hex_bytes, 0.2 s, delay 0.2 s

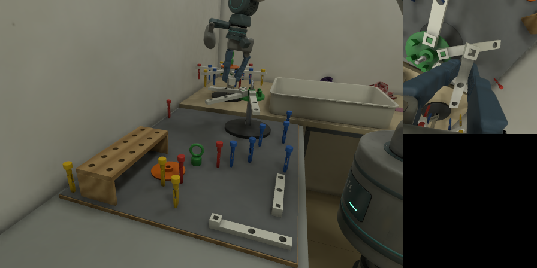R 99 196 929, -15 99 -2, -99 -15 -3, 21. Base. Camera 409, 1 41 91, 100 -3 0

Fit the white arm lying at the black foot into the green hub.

6806797C28087EE885E6F800800800
